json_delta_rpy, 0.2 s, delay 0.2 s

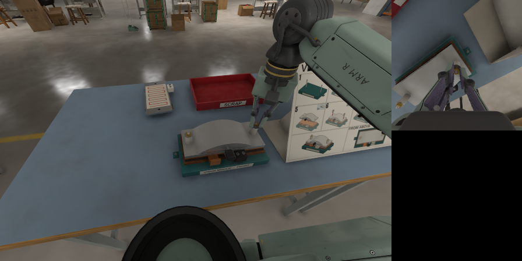R 519 -253 974, 0 1 -100, -57 -82 0, 12. Base. Head -10 48. Camera 234 -14 1286, 66 -12 -74, -17 -98 0

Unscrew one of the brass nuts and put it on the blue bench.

{"arm": {"rotation": {"roll": 0.0, "pitch": -0.2, "yaw": -0.2}, "grip": 0.22}}
